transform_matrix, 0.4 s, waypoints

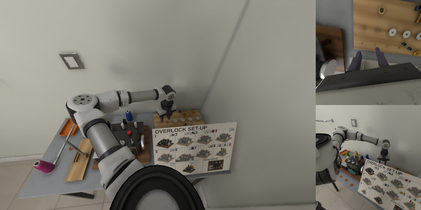R 684 -56 126, 0 1 -100, 45 -89 -1, 41. Base. Camera 250 -1 715, 69 -1 -72, -1 -100 0
matrix: 0.892 0.453 -0.003 0.684 0.453 -0.891 0.009 -0.056 0.002 -0.010 -1.000 0.126; gripper: 0.041
base: 0.000 0.000 0.000

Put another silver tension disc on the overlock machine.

matrix: 0.892 0.453 0.003 0.746 0.453 -0.892 0.007 -0.141 0.006 -0.005 -1.000 0.063
